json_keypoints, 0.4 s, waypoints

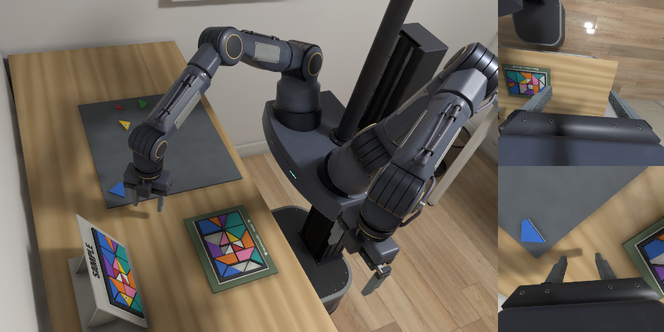R 605 31 51, 0 1 -100, -82 57 1, 54. L 330 461 273, 0 0 -100, 0 100 0, 110. Base. Camera 825 749 1000, -40 -57 -71, -89 42 16
{"right": {"points": [605.8, 30.7, 171.4, 635.8, 10.4, 51.2, 575.0, 52.4, 51.6]}, "left": {"points": [330.0, 461.6, 392.5, 329.7, 526.4, 272.4, 329.7, 396.4, 272.6]}, "base": [0.0, 0.0, 0.000]}

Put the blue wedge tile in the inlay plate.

{"right": {"points": [663.3, -68.4, 155.2, 699.4, -74.8, 35.1, 626.7, -60.8, 35.3]}, "left": {"points": [330.1, 461.3, 392.6, 329.8, 526.2, 272.6, 329.9, 396.2, 272.7]}, "base": [-0.1, 0.0, 0.000]}
